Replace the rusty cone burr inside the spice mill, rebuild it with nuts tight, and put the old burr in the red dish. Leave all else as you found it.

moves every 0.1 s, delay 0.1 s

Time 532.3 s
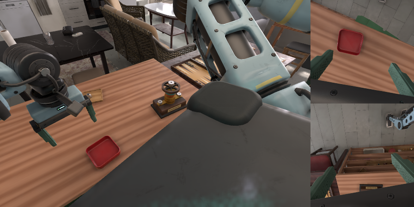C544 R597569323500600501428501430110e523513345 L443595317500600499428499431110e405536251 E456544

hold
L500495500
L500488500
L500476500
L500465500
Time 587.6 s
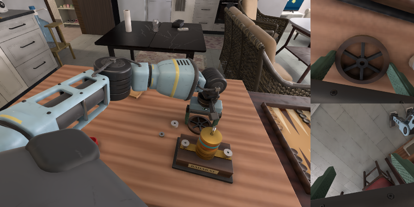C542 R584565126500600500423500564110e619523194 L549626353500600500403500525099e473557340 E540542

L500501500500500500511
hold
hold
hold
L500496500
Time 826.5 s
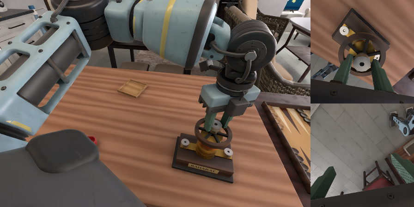C542 R584563125500600500423500564110e619523193 L542583316500600500595500530037e468520337 E540542

L500499499500453500463
L500500500500491500500
L500500501500532500500
L500500501500551500500
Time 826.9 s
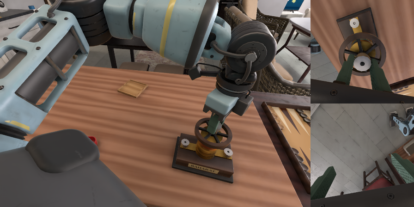C542 R584564125500600500423500564110e619523193 L542583316500600500579500562031e468518337 E540542

L500500501501554500500e500506502
L500500501501555500500
L500500501501555500500
L501500501501555500500
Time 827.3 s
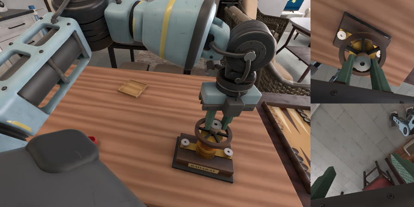C542 R584564125500600500423500564110e619523193 L542583316500600500599500486031e467521338 E540542

L501500501501555500500
L501500501501554500500e500507502
L501500501501554500500
L501500501501555500500
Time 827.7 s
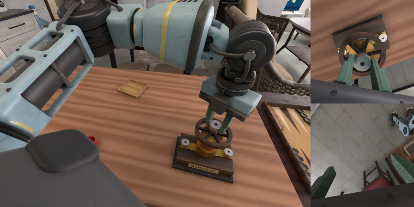C542 R584563125500600500423500564110e619522193 L542583316500600499558499418031e468525339 E540542

L501500501501555499500e501505501
L501500501502555499500
L501500501502555499500
L501500501501554500500
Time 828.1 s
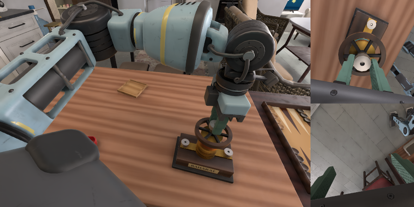C542 R584563125500600500423500564110e619523193 L542583316500600499479499402031e468528340 E540542

L501500500501554500500e500504501
L501500500501555500500
L501500500502555500500
L501500500501555499500
